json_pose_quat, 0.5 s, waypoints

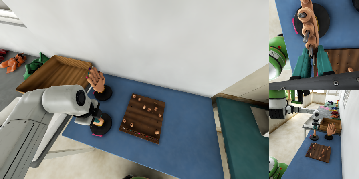R 583 406 990, 0 0 -100, 100 2 0, 18. Base. Head 10 59. Camera 509 207 1440, 51 9 -86, 17 -99 0
{"arm": {"position": [0.583, 0.406, 0.990], "rotation": [0.001, 0.700, 0.715, 0.001], "gripper": 0.018}, "base": [0.000, 0.000, 0.000], "head": [0.173, 1.029]}

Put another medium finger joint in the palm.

{"arm": {"position": [0.583, 0.405, 0.991], "rotation": [-0.001, 0.700, 0.715, -0.003], "gripper": 0.033}, "head": [0.171, 1.028]}
